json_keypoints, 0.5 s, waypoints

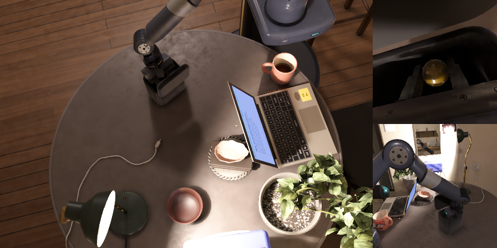R 227 -511 52, 36 19 -91, 45 -89 0, 39. Camera 942 -511 1450, -36 2 -93, 24 97 -7
{"arm": {"points": [184.0, -532.9, 161.8, 213.6, -484.2, 52.1, 240.5, -537.0, 51.9]}}

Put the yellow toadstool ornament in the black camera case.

{"arm": {"points": [184.1, -531.9, 159.9, 210.4, -476.5, 49.9, 244.3, -544.7, 50.0]}}
